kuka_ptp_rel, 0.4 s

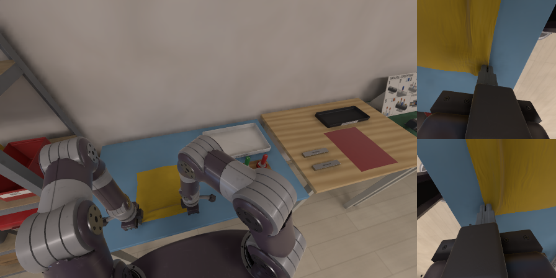R joints -34 26 57 88 -14 6 -40, 322 -20 13, 4 0 -100, 100 -4 4, 2. L joints 10 37 38 112 -3 -9 -100, 323 233 14, 3 0 -100, -100 4 -3, 2. Torso joints 772. Base. Camera 17 -19 827, 66 -16 -74, -24 -97 0

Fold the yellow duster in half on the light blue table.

R: PTP_REL {A1 0.37, A2 -0.27, A3 0.42, A4 0.05, A5 -0.59, A6 -0.22, A7 0.24}
R: GRIP(1.9)
L: PTP_REL {A1 0.54, A2 -0.02, A3 0.06, A4 -0.01, A5 -0.62, A6 -0.22, A7 0.06}
L: GRIP(2.4)
